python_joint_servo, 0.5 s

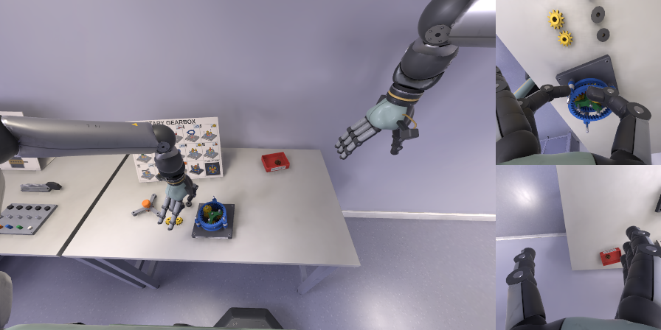R joints 142 41 -138 100 -75 35 47, 528 -326 397, 0 0 -100, 0 100 0, 126, tips 0 -75 145, 23 74 147, 0 74 147, -23 74 147. L joints 99 41 -121 103 -66 2 -57, 501 243 129, -3 2 -100, 88 -47 -3, 20, tips 0 20 129, 23 -102 129, 0 -18 130, -23 -101 131. Torso joints 867. Base. Camera 136 2 743, 68 2 -73, 2 -100 0
right.servo_j([2.484, 0.717, -2.409, 1.742, -1.316, 0.605, 0.820])
right.gripper.move(0.126)
right.move_thumb(0.000, -0.075, 0.145)
right.move_index(0.023, 0.074, 0.147)
right.move_middle(0.000, 0.074, 0.147)
right.move_ring(-0.023, 0.074, 0.147)
left.servo_j([1.734, 0.711, -2.107, 1.806, -1.151, 0.035, -0.996])
left.gripper.move(0.020)
left.move_thumb(0.000, 0.020, 0.129)
left.move_index(0.023, -0.102, 0.129)
left.move_middle(0.000, -0.018, 0.130)
left.move_ring(-0.023, -0.101, 0.131)
torso.move(0.867)
base.move(0.000, 0.000, 0.000)

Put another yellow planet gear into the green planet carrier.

left.servo_j([1.660, 0.789, -2.091, 1.770, -1.133, -0.006, -0.748])
left.move_middle(0.000, -0.018, 0.129)
left.move_ring(-0.023, -0.104, 0.128)
